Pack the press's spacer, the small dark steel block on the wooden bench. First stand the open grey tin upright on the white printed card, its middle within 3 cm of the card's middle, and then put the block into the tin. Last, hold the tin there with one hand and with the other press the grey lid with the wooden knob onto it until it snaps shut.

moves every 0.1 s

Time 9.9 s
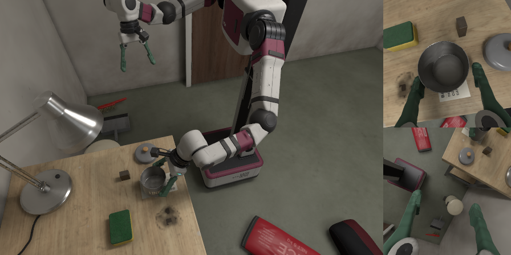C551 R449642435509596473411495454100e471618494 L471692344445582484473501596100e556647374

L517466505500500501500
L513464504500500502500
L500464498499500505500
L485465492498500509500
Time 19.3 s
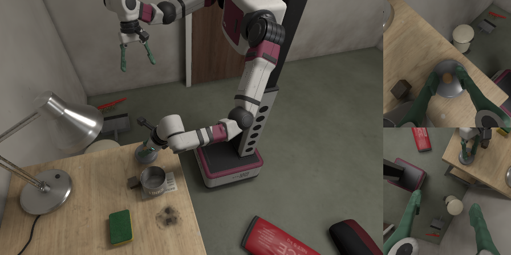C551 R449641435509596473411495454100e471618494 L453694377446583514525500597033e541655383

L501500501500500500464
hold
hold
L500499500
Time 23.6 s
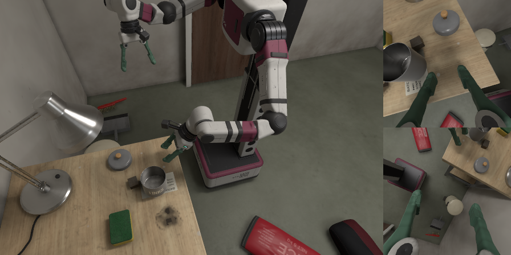C551 R449641435509596473411495454100e471618494 L476692368439578487480500598046e569651376

L523504459500496501500
L516504461499496501500
L511503467499497501500
L508502476499497501500
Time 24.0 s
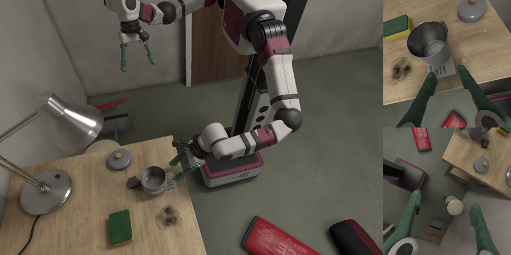C551 R449641435509596473411495454100e471618494 L484694352439577484475500597046e575644373

L504500487
hold
hold
hold
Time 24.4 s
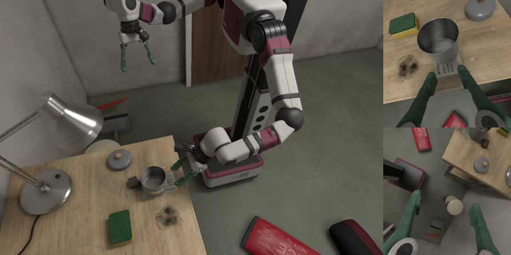C551 R449641435509596473411495454100e471618494 L485694348438577482473500596046e576643373

hold
L492509499501500500500
L484518498
L487517499
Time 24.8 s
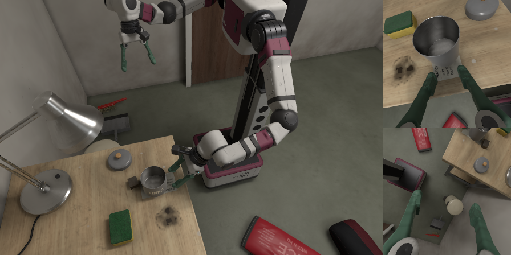C551 R449641435509596473411495454100e471618494 L481698348438577483473500596046e571648375

L494511500
L498505500
hold
L500502500500501500500
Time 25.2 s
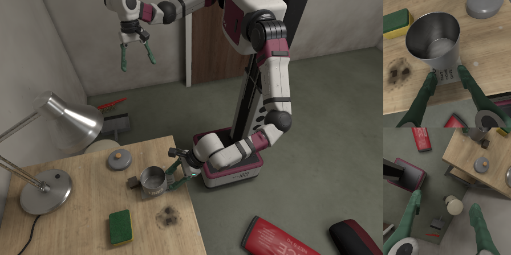C551 R449641435509596473411495454100e471618494 L480700348438577483473500596046e569650376

hold
hold
L501503499
L501504500
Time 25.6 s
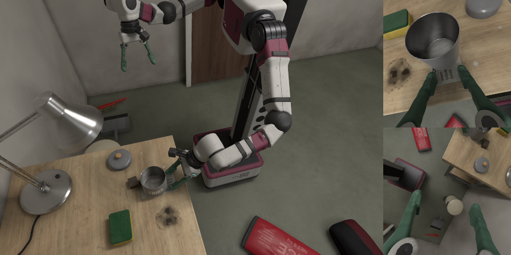C551 R449641435509596473411495454100e471618494 L480700348438576483474500597046e570650376

L500504503
L499504508
L499504513
L498504515
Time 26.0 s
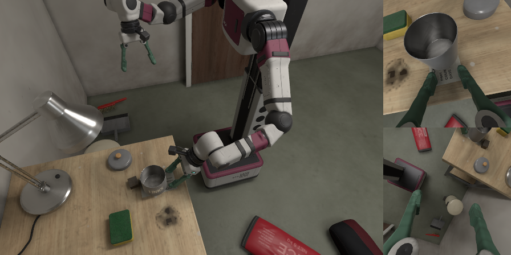C551 R449641435509596473411495454100e471618494 L479700350438576483474500596045e570651376

L499504511
L499504505501500500500
hold
hold
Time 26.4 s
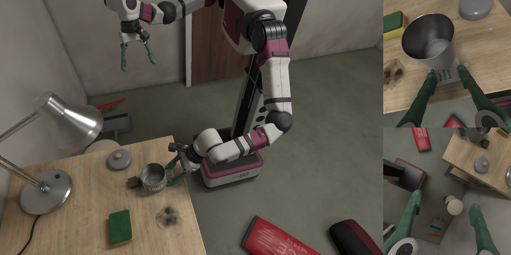C551 R449641435509596473411495454100e471618494 L479700353437576483474500596046e571651377

L500505501
L499506502
L498506509
L497506516
L497506518
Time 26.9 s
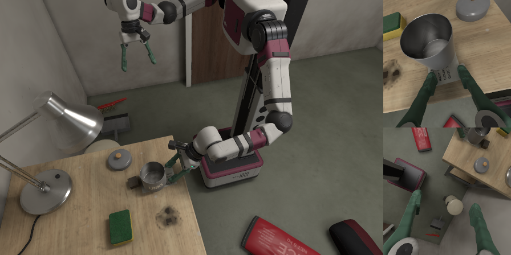C551 R449641435509596473411495454100e471618494 L479700356437576483474500596045e571652378

L497506517
L498506511
hold
hold
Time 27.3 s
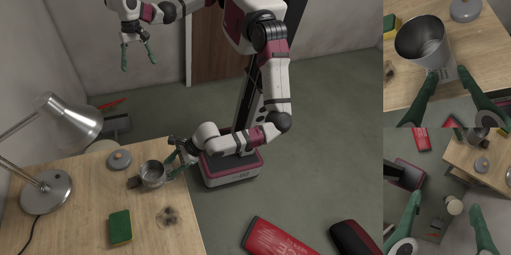C551 R449641435509596473411495454100e471618494 L478700359437576483474500596045e571653378

hold
L499500503501500499540
L500494502501500498540
L502491495501500498540
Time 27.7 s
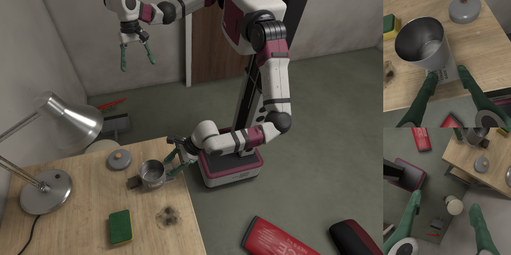C551 R448641435509596473411495454100e471618494 L477699360438577483474500596046e571653378

L504491488501500497540
L506492486501500497540
L506494488501500498540
L503497493500500499540
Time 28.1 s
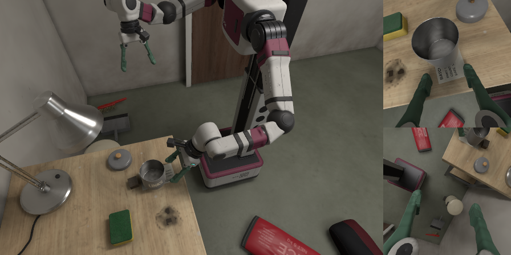C551 R449641435509596473411495454100e472618494 L480696354441579485474499596073e571648374

L500499498500500499500
hold
hold
hold
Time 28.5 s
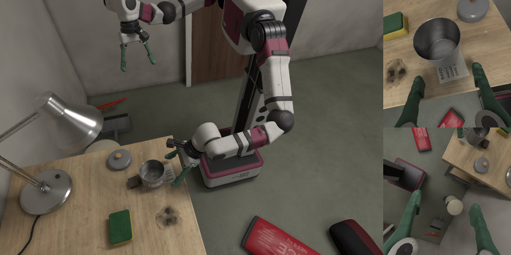C551 R449641435509596473411495454100e472618494 L480696354442580484474499596100e570648374

hold
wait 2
L499501501
hold
hold
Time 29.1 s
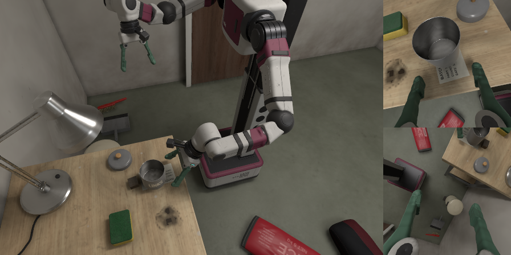C551 R449641435509596473411495454100e471618494 L480696354442580485474499596100e570648374

hold
L489500497
L478500494500499500500
L473500494
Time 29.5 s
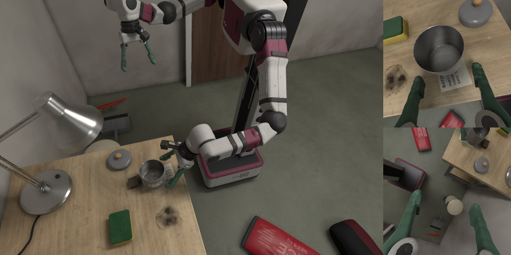C551 R449641435509596473411495454100e471618494 L474696352442580484473499596100e565650375

L474501494
L479500494499500500500
L485499496
L492499498
